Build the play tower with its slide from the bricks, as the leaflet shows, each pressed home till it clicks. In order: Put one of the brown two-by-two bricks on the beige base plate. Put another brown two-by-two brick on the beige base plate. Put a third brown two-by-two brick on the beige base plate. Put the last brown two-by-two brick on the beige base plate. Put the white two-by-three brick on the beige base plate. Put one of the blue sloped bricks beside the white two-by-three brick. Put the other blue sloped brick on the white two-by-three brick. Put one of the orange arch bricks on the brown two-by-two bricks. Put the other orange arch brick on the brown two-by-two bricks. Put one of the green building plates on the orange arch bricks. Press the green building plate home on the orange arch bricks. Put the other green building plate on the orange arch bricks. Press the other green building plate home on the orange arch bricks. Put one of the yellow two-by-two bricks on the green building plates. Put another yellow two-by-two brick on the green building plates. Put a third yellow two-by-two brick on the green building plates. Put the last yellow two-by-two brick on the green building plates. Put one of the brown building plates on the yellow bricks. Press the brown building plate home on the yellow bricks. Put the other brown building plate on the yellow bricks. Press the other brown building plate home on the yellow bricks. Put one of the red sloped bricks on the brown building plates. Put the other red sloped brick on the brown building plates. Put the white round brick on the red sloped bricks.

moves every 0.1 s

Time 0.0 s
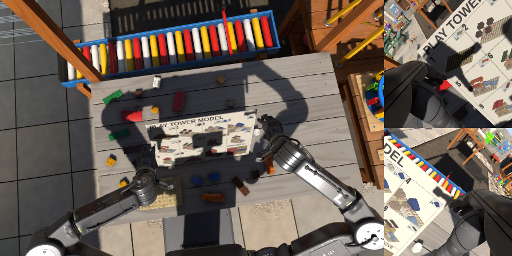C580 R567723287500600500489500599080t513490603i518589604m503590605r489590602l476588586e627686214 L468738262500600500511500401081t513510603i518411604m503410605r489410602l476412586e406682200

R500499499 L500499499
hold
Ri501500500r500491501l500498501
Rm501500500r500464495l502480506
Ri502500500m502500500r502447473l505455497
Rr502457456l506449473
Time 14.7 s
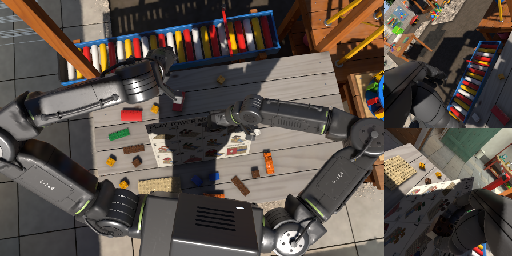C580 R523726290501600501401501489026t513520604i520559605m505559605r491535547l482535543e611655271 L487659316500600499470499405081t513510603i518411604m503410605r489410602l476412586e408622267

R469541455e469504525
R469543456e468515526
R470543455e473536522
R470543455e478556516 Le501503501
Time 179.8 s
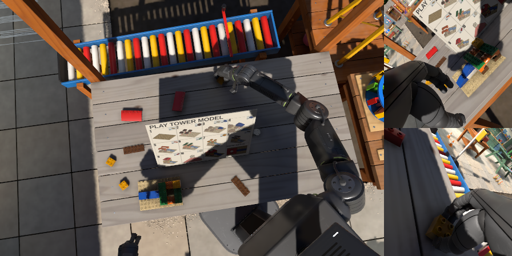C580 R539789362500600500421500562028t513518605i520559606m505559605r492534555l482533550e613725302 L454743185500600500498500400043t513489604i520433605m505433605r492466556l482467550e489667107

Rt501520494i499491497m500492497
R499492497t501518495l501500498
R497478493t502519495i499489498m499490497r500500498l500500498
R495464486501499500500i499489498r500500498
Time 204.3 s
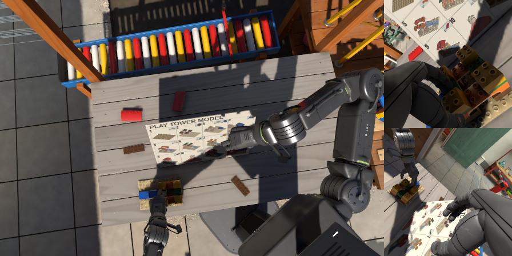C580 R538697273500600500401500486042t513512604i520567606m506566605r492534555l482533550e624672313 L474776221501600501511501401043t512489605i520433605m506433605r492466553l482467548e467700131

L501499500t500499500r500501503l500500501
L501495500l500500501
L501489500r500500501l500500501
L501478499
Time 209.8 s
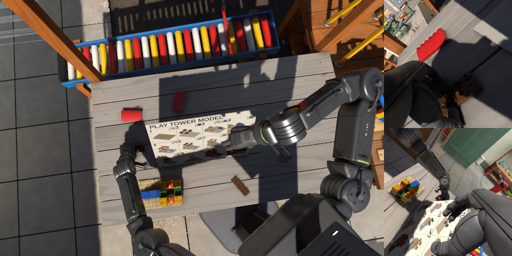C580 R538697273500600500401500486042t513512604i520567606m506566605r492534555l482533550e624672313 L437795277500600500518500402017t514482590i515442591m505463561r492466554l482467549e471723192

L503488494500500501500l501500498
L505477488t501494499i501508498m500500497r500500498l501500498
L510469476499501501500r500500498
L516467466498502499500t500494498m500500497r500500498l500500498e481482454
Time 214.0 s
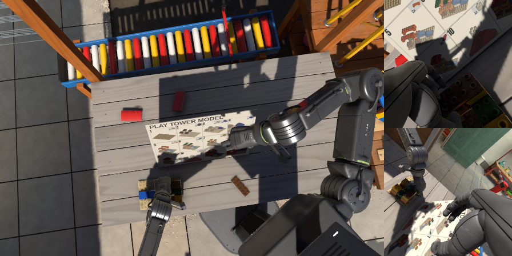C580 R538697273500600500401500486042t513512604i520567606m506566605r492534555l482533550e624672313 L480776238508599490512489401027t513488591i513434592m505464559r491466552l482467547e463711148

Lm500500504r500500502l500500501
Ll500500501
L500494499502500500500r500500502
L501486499504500501500l500500501
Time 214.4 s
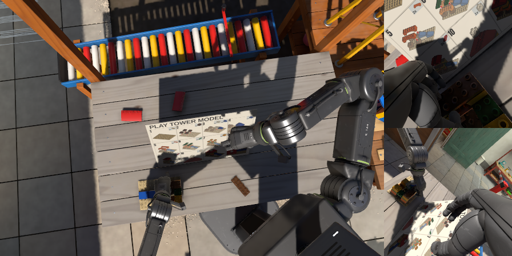C580 R538697273500600500401500486042t513512604i520567606m506566605r492534555l482533550e624672313 L480775238508599491512490401027t513488590i513433592m505464562r491466554l482467548e463711148

L500480498509499501500r500500502l500500501
L500478497514499502500l501500501
L500482496514499501500l501500501
L501489497509500501500l500500501
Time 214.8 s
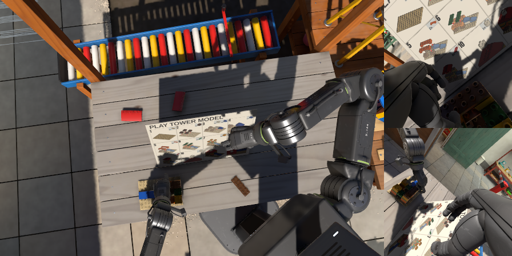C580 R538697273500600500401500486042t513512604i520567606m506566605r492534555l482533550e624672313 L479769237506600506513505401027t513488590i513433592m505464562r491466555l482467549e464707141

Ll500500501
L501499500501500500500
hold
hold
L501499499t503498501i500497501m500500501
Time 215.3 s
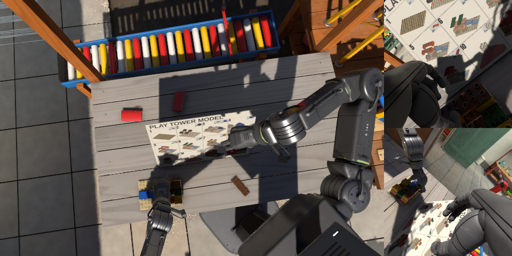C580 R538697273500600500401500486042t513512604i520567606m506566605r492534555l482533550e624672313 L479768238506600508513507401027t513488590i513433592m505464562r491466556l482467550e464706140

Lt523486503i500485504m499498515r500501504l500500501
Lt540469497i502468503m498477538r499493529l500501511
Lt541453485i507456492m498433537r495457545l494482534
Lt520446473i507464486m499416511r494420526l486445531
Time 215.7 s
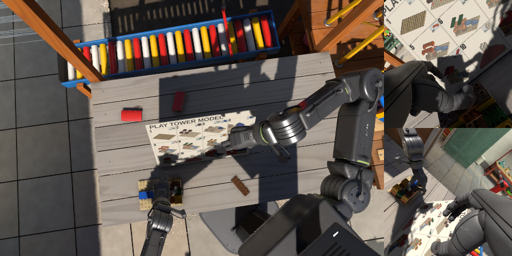C580 R538697273500600500401500486042t513512604i520567606m506566605r492534555l482533550e624672313 L479768237506600508513507401028t553461590i515400595m503440602r490458587l482467565e464706140

Lt496453473i507483491m500432484r495425500l482435511
Lt486470482i504494494r498453481l489451491
Lt493489492i501501501m501490492l497481489
Lt496502503i495518514m500515511r500502501l500496497
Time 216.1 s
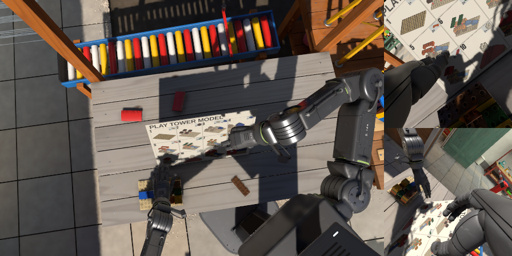C580 R538697273500600500401500486042t513512604i520567606m506566605r492534555l482533550e624672313 L479768238506600508513507401025t551415563i522383584m503372587r485381585l466402577e464706140

Lt495517510i492545524m499557518r502541517l502517509
Lt486528511i494568518m501584491r505576500l509550506
Lt476537503i498559506m502567465r506573467l514562481
Lt475532495i500534498m504533459r504542459l511544465
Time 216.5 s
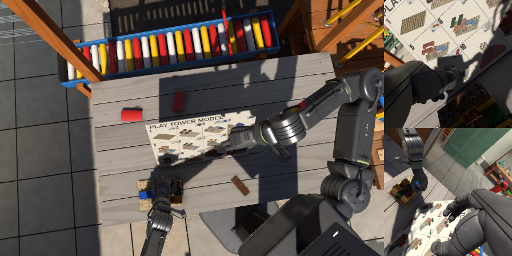C580 R538697273500600500401500486042t513512604i520567606m506566605r492534555l482533550e624672313 L479768238506600507513507401000t536441574i514446608m504456585r490455586l474452582e464706140

Lt482521494m502508481l508516469
Lt491510496i500504499m500502494
Lt496503498m500500497r500501495l501500496
L501503499m500500497r500500495
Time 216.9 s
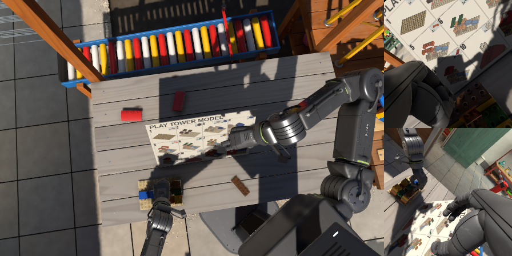C580 R538697273500600500401500486042t513512604i520567606m506566605r492534555l482533550e624672313 L479768238506600507513507401000t519462568i514459605m505463564r491466559l481468551e464706140

L502508499t499501499
L502513499i500501500
L501517500
L500517500
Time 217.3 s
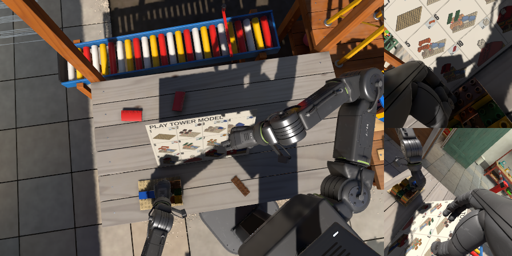C580 R538697273500600500401500486042t513512604i520567606m506566605r492534555l482533550e624672313 L480772238506600508513507401000t518463567i515461604m505463562r491466555l481467551e465708141

L501516499
L501516497
hold
Li499496501
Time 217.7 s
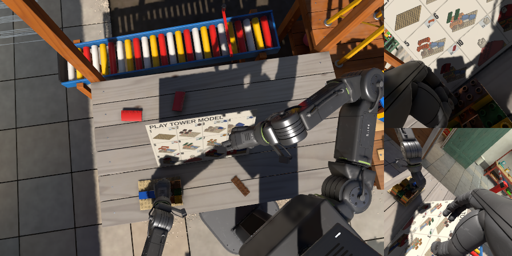C580 R539697273500600500401500486042t513512604i520567606m506566605r492534555l482533550e624672313 L480773238506599509513508401000t518463567i515463603m505463562r491466555l481467551e465709141

Li499495502
Li499494502
hold
L501509496i499493502
L501501496
L501495497
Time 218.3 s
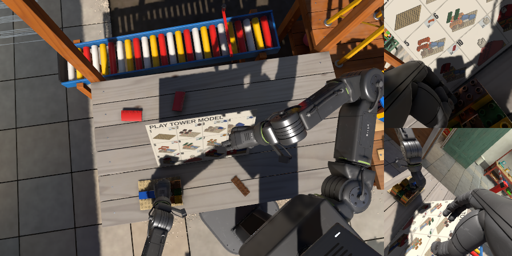C580 R539697273500600500401500486042t513512604i520567606m506566605r492534555l482533550e624672313 L480773238506599508513508401000t518463567i515461604m505463562r491466555l481467551e465709141

L501492498i499492503
L501484499i499492502
L501475499i500499500
L501474499i500505499
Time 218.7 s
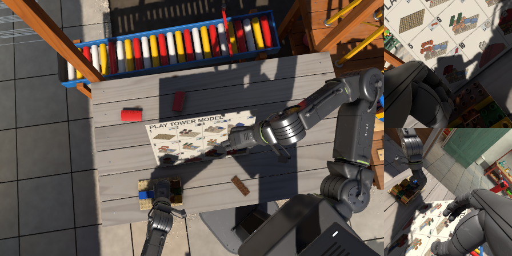C580 R538697273500600500401500486042t513512604i520567606m506566605r492534555l482533550e624672313 L480768237506600507513507401000t518463567i514453606m505463562r491466555l481467551e465707140

Li501506499
hold
L501498500
hold
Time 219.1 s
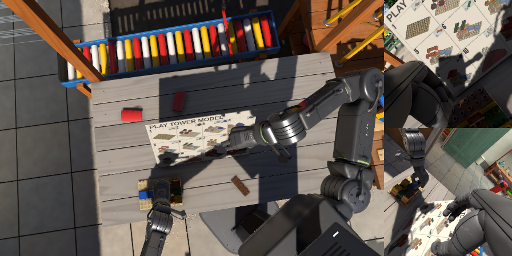C580 R538697273500600500401500486042t513512604i520567606m506566605r492534555l482533550e624672313 L480764237506600507513507401000t518463567i515459605m505463562r491466555l481467551e464705139

Li500501500
Lt500500502i499498501
Lt499502515i498486503
Lt497516532i498469503
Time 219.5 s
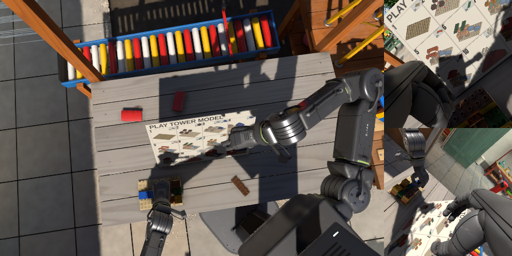C580 R538697273500600500401500486042t513512604i520567606m506566605r492534555l482533550e624672313 L480764237506600508513507401000t517463577i513452607m505463562r491466555l481467551e464705139

Lt496536534i499459499
Lt496544520i500466496l501500500
Lt498532505
Lt499516498
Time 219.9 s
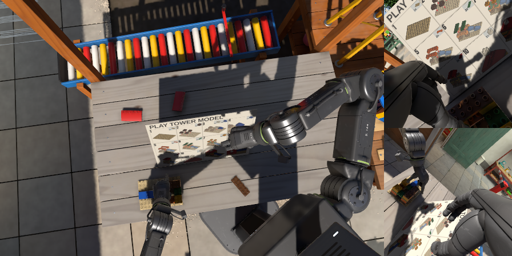C580 R538697273500600500401500486042t513512604i520567606m506566605r492534555l482533550e624672313 L480764238506600508513507401054t513506604i513415605m505463562r491466555l482467551e464705139

hold
Lt500503499
Li500497499
Lt500501500
hold
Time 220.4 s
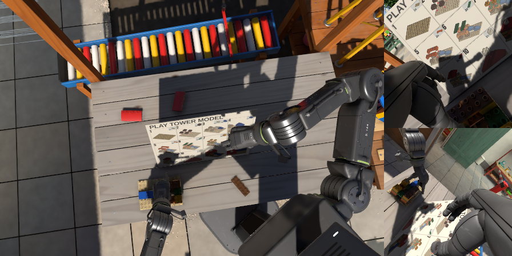C580 R538697273500600500401500486042t513512604i520567606m506566605r492534555l482533550e624672313 L480764237506600508513507401060t513511603i513412604m505463562r491466555l482467551e464705139

hold
hold
L513503499500504501500t500496501i500504501
L527507499500509501500t500492501i500509499
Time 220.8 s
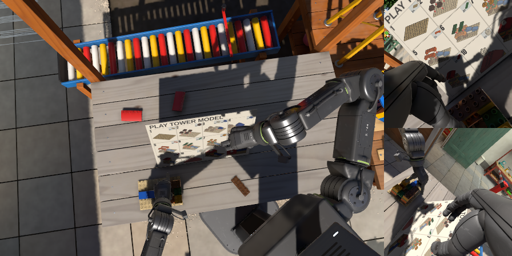C580 R538697273500600500401500486042t513512604i520567606m506566605r492534555l482533550e624672313 L482764237505600507511507401057t513508604i513415605m505463562r491466555l482467551e464705140

L542510499499515501500t500489497i500512494
L551512499499518501500t500488491i500511489
L557513498498520502500t500488487i500510488e501520519
L561514499499521502500t500490489i500503494e502523523
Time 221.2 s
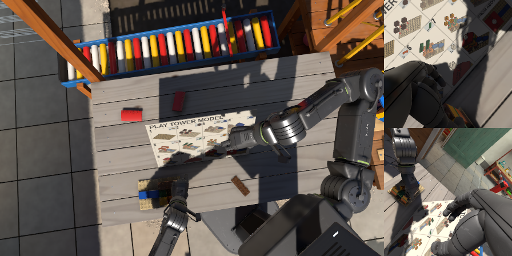C580 R538697273500600500401500486042t513512604i520567606m506566605r492534555l482533550e624672313 L500769237505600505489505401033t513493594i513431594m505463562r491466555l482467551e465711144

L562514499499522502500t500496494i500503496
L563515499499522501500t500497498i500502499
L562515498499522501500i500503498l500500499
L563515498499522502500i500502500
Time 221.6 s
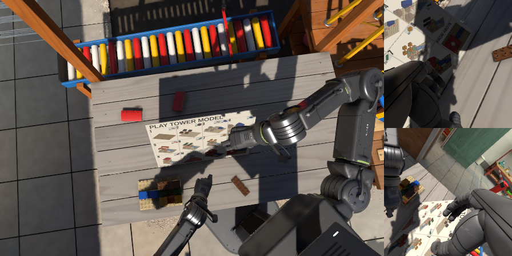C580 R538697273500600500401500486042t513512604i520567606m506566605r492534555l482533550e624672313 L522774237504600502462503407028t513489591i513433591m505463562r491466555l482467550e467721153

L562515498499522502500
L562515498499522502500l501500500
L559514498499521501500
L554513498500519502500
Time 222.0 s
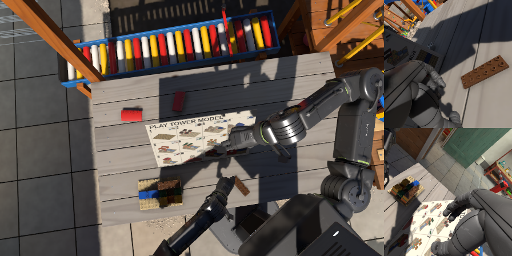C580 R538697273500600500401500486042t513512604i520567606m506566605r492534555l482533550e624672313 L543780237501600500439501421027t513488591i513434592m505463562r491466555l482467550e473732166

L547511498500517501500
L541510498500514501500
L532509498500511501500
L524509499500508501500e510507518
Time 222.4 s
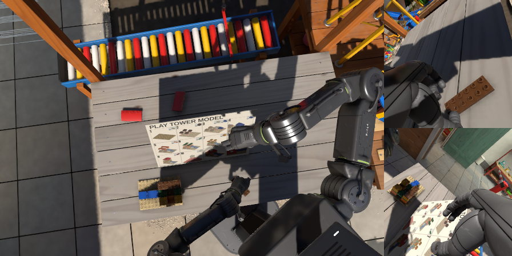C580 R539697273500600500401500486042t513512604i520567606m506566605r492534555l482533550e624672313 L557784237499600500427500432027t513488591i513434592m505463562r491466555l482467550e480739176

L514506499500505500500e505503512
hold
hold
hold
hold
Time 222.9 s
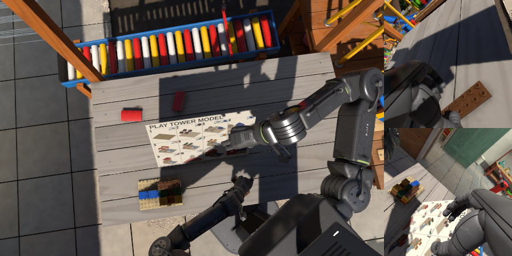C580 R538697273500600500401500486042t513512604i520567606m506566605r492534555l482533550e624672313 L560785237500600500424500434027t513488591i513434592m505463562r491466555l482467550e481740179

L500500499
L499501499
hold
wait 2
L501508498
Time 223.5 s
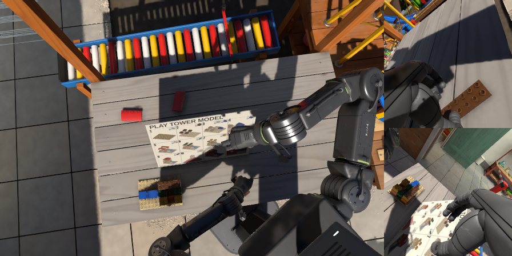C580 R538697273500600500401500486042t513512604i520567606m506566605r492534555l482533550e624672313 L560785237500600500425500434027t513488591i513434592m505463562r491466555l482467550e481740179

L501517497500501500500
L501523497
L501522498t500497500i500503500
L501517499t501495500i501505500
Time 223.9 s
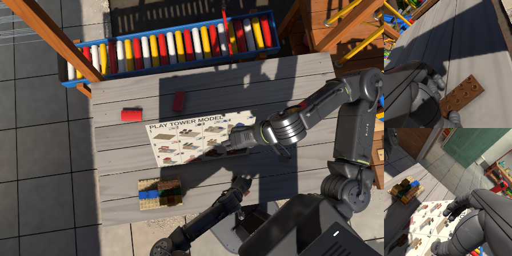C580 R538697273500600500401500486042t513512604i520567606m506566605r492534555l482533550e624672313 L560792236500600500424500435026t513487591i513434592m505463562r491466555l482467550e482741178

L501511499i501505500
L500505499i501505500
Li500505500
Lt500499500i500505500
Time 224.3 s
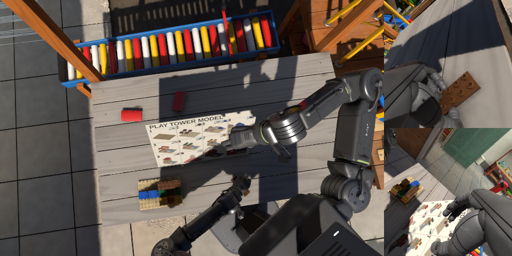C580 R539697273500600500401500486042t513512604i520567606m506566605r492534555l482533550e624672313 L560795236500600500424500435019t514483591i514440591m505463562r491466555l482467550e483742177

Li500501500
Li500502499
L499499499t500496498i501504498m500500498r500500498l500500498
L497489499500499500500t500495498i501506498m500500497
L491478498500497500500r500500497l501500498
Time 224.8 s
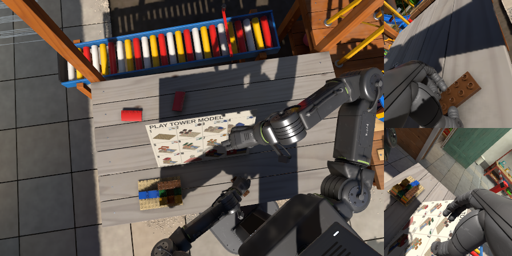C580 R538697273500600500401500486042t513512604i520567606m506566605r492534555l482533550e624672313 L560794236500600500424500435016t514482590i514442591m505463561r491466554l482467548e482742177

L477474495499491500500t500494499i501508498m500500497l501500498
L462476492499486500500r500500498
L450479490498481500500t500494498m500500497r500500498l500500498
L444480490498479500500r500500498l500500498
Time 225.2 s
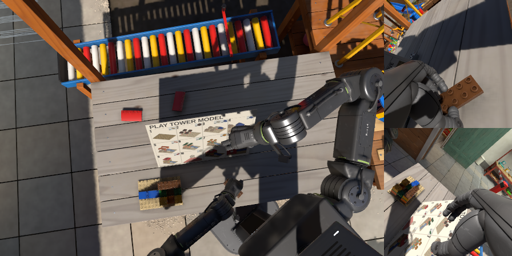C580 R539697273500600500401500486042t513512604i520567606m506566605r492534555l482533550e624672313 L548785234500600499435499424016t514482591i514442591m505463557r491466551l482467546e476736169

L441481489498478499500
L440481489498478499500m500500498r500499498l500499498
L440481489498479499500
L440481489498479500500
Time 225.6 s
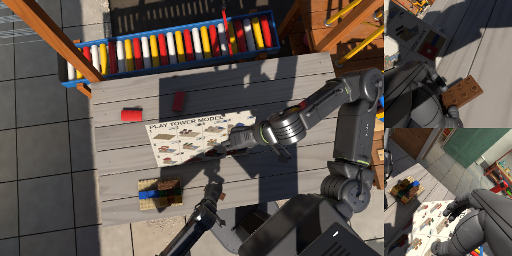C580 R538697273500600500401500486042t513512604i520567606m506566605r492534555l482533550e624672313 L527778230502600496457498410016t514482591i514442592m505463555r492466549l482466544e469724153

L441481489498478500500m500499498r500499498l500499499
L441481489498478499500
L441481489498478499500
L441481490498479499500
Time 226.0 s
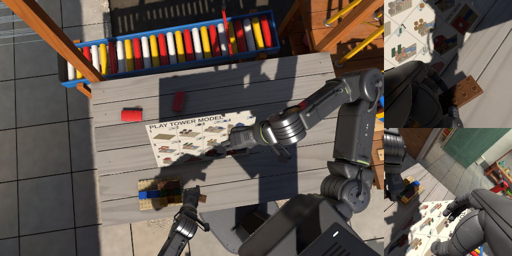C580 R538697273500600500401500486042t513512604i520567606m506566605r492534555l482533550e624672313 L505772226505600495483496402017t514482591i514442592m505462553r492465547l482465543e466710140

L445482490498480499500
L450486491498482499500
L459494493499485499500
L469503494499488499500
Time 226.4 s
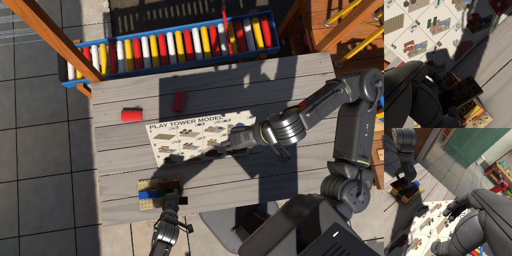C580 R538697273500600500401500486042t513512604i520567606m506566605r492534555l482533550e624672313 L487767223508600494506494400017t514482591i514442592m505462553r492465547l482465543e466699133

L483512496
L493517498
L499514499
hold
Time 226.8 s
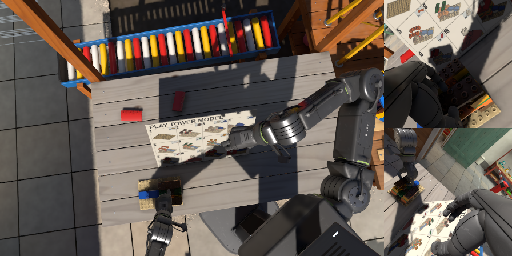C580 R538697273500600500401500486042t513512604i520567606m506566605r492534555l482533550e624672313 L482772222509599494511493401017t514482591i514442592m505462553r492465547l482465543e466700133

hold
L501500500
hold
L501500500
L501502501501498495500
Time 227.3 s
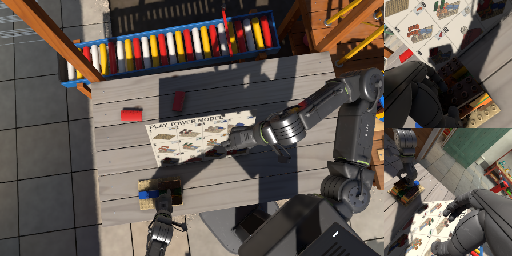C580 R538697273500600500401500486042t513512604i520567606m506566605r492534555l482533550e624672313 L482772222509599494511493401017t514482591i514442592m505462553r492465547l482465543e466700133

L501504502501497490500
L501505502501497490500
hold
L501502500
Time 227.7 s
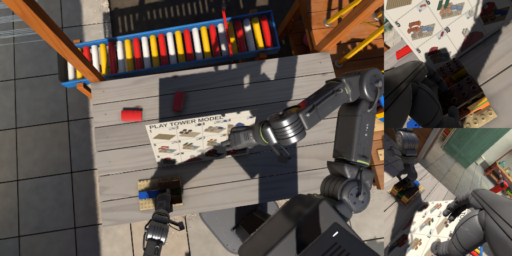C580 R538697273500600500401500486042t513512604i520567606m506566605r492534555l482533550e624672313 L482774223519598496514493401017t514482591i514442592m505462553r492465547l482465543e466701133

L501502499
L501503499
L501503499
L501503500
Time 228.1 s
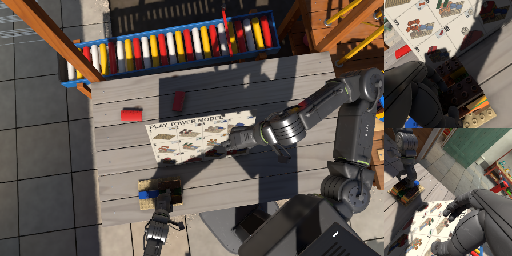C580 R538697273500600500401500486042t513512604i520567606m506566605r492534555l482533550e624672313 L482775223519598496514493401017t514482591i514442592m505462553r492465547l482465543e466701133

L501504500
hold
hold
L501500500500501500500
L500500500
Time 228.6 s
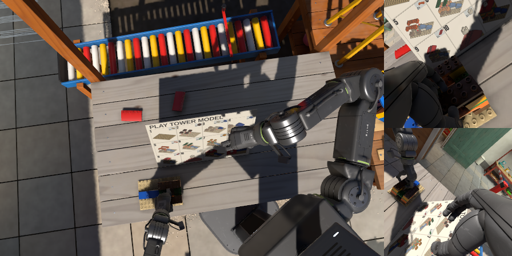C580 R538697273500600500401500486042t513512604i520567606m506566605r492534555l482533550e624672313 L482776223519598496514493401017t514482591i514442592m505462553r492465547l482465543e466701134

hold
L500500499
hold
L501500498500501500500
hold
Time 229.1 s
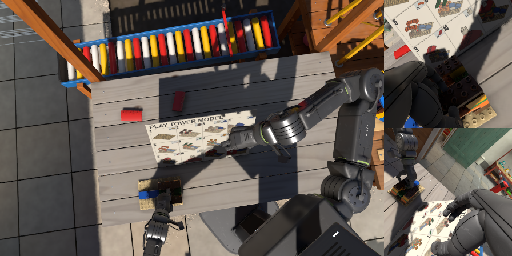C580 R538697273500600500401500486042t513512604i520567606m506566605r492534555l482533550e624672313 L482776223519598495513493401017t514482591i514442592m505462553r492465547l482465543e466701133

L502501499
L502501500500499500500
hold
hold
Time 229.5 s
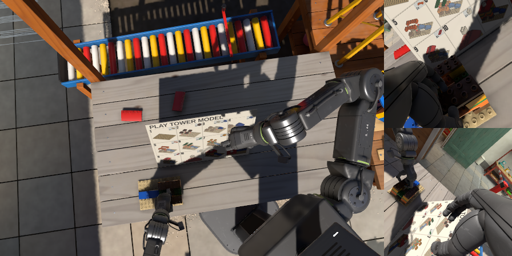C580 R538697273500600500401500486042t513512604i520567606m506566605r492534555l482533550e624672313 L482776222519598495513493401017t514481591i514442592m505462553r492465547l482465543e466701133

hold
L501499500
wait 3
Lt500495498i501507498r500499500
Lt500498499i500503499
Lt500501500i500499500r500501500
Lr500501500
Lt500502500i500498500
Lt500503500i500497500
Lt499505500i499495500
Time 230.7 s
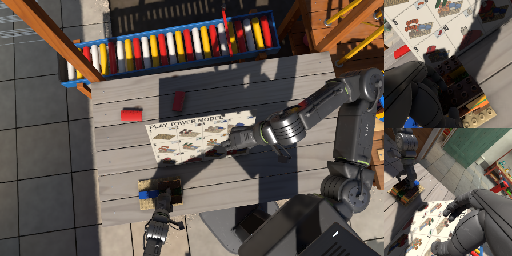C580 R538697273500600500401500486042t513512604i520567606m506566605r492534555l482533550e624672313 L482776223520598495513493401020t514484591i514440592m505462553r492465547l482465543e466701133

Lt499505500i499493500m500501504r500500502l500501503
Lm500500505r500501505
Lm500500505r500501504l501501505
Lt500500499m500500505
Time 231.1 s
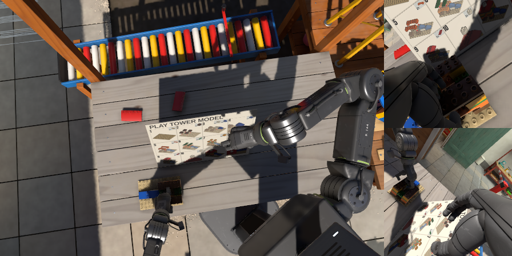C580 R538697273500600500401500486042t513512604i520567606m506566605r492534555l482533550e624672313 L482776223520598495513493401027t513488591i513434592m505463557r492466551l482466546e466701133

L501500500m500501504r500500502l501501503
hold
L501494499502500500500m500500502r500500502
L501485499505499501500r500500502l500500501
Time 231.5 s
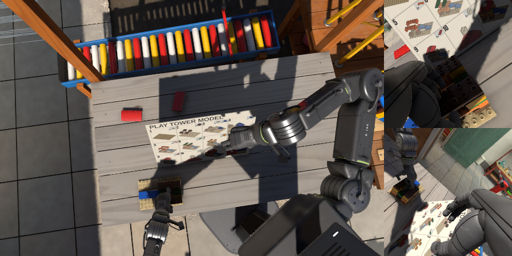C580 R538697273500600500401500486042t513512604i520567606m506566605r492534555l482533550e624672313 L482775223520598496513493401027t513488590i513433592m505464562r492466554l483468549e466701133

L500479497509498501500
L498478496512498502500
L498484496510498501500
hold
